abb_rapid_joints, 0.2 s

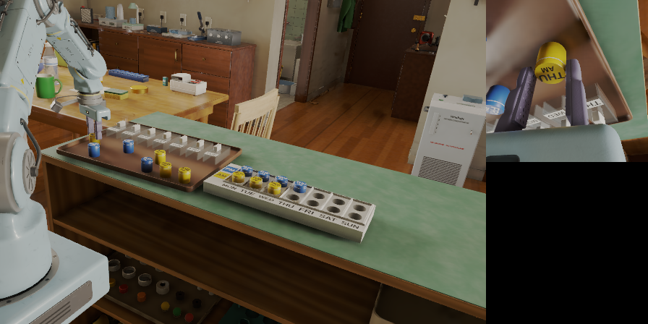R joints -42 54 -15 76 -1 60 23, 580 342 42, 0 0 -100, 28 96 0, 33. Torso joints 486. Base. Camera -247 -546 469, 83 39 -39, 45 -89 8
MoveAbsJ [-41.6,54.0,-15.2,76.3,-0.6,60.3,22.6], vmax, fine, tool0;
g_MoveTo 33.5;
Set_torso [485.9];
Set_base [0.0,0.0,0.0];

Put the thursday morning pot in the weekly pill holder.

MoveAbsJ [-41.5,54.1,-15.1,76.8,-0.4,59.6,22.6], vmax, fine, tool0;
g_MoveTo 24.2;
